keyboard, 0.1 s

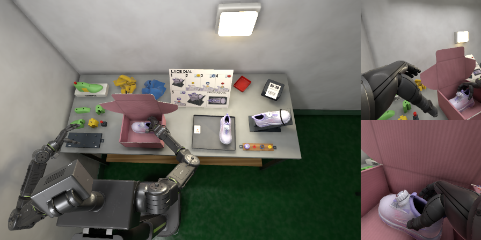R -312 1311 496, -60 80 3, 1 -3 100, 63, tips 13 1 105, 17 77 106, 4 76 105, -10 77 102, -23 79 90. L -643 1047 349, 65 69 30, -4 42 -91, 81, tips 13 10 103, 18 -89 104, 3 -90 105, -10 -90 102, -24 -88 86. Base. Camera 1389, -6 93 37, 100 7 0

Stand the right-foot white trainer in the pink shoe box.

R> d1 r9 x1
